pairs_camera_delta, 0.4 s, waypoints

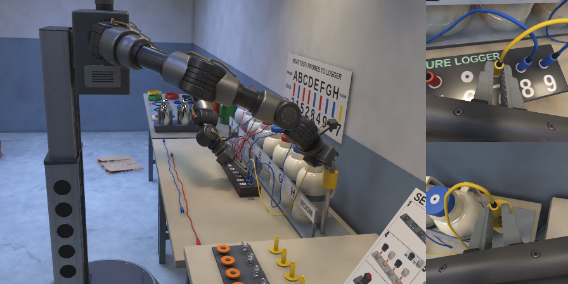R 360 74 1285, 57 50 65, 59 30 -75, 14. L 125 120 1712, 71 70 8, -18 29 -94, 11. Base. Camera 1460, 5 -95 -31

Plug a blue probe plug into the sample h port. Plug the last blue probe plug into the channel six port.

R: position x=+0 y=+1 z=+0 rotation rx=+0.0 ry=+0.0 rz=+0.2 grip=+9 | L: position x=+0 y=+1 z=+0 rotation rx=+0.0 ry=+0.0 rz=+0.2 grip=+11 | base forward=+0 left=+0 turn_left=+0.0
